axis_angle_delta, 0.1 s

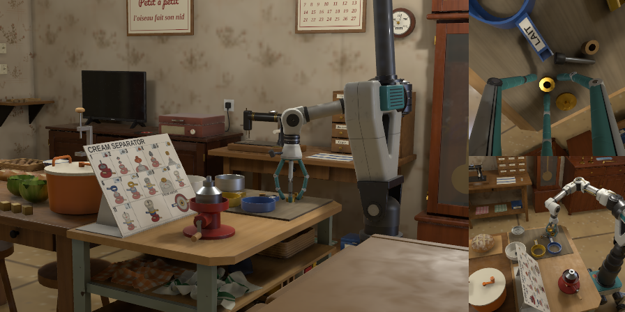R 477 -353 22, 0 0 -100, 44 -90 0, 50, tips 0 -31 199, 27 16 199, -27 16 199. Base. Camera -628 1770 526, 53 -83 -14, -84 -54 1

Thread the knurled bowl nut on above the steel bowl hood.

position: 0.0 0.0 0.0; gripper: 4.5; thumb: 0.0 0.5 0.0; index: -0.3 -0.2 0.0; middle: 0.3 -0.2 0.0
base: 0.0 0.0 0.0
